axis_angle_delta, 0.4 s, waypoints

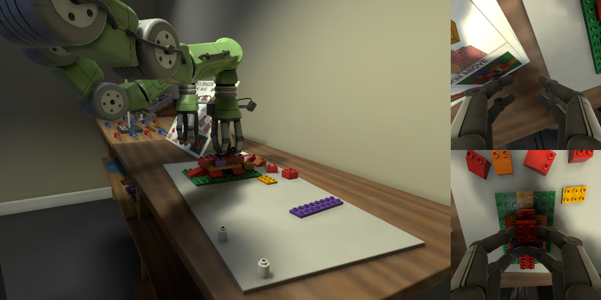R 483 152 825, 1 0 -100, 3 -100 0, 25, tips 18 -20 146, 18 21 146, -18 5 141, -18 -5 141. L 436 370 824, 0 0 -100, -45 -89 0, 39, tips 18 27 147, 18 -28 147, -18 -27 146, -18 27 147. Base. Camera 174 -596 1018, 37 90 -23, 93 -38 0

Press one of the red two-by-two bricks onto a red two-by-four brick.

right position: 0.0 0.0 0.3; rotation: -0.21 0.96 -0.16 0.5; gripper: 1.0; thumb: 0.0 2.5 -1.1; index: 0.0 -3.6 -1.7; middle: 0.0 -1.8 -1.1; ring: 0.0 1.8 -1.0
left position: -0.1 0.0 0.0; thumb: 0.0 0.0 0.0; index: 0.0 0.0 0.0; middle: 0.0 0.1 -0.1; ring: 0.0 0.0 0.0
base: -0.1 -0.1 0.0
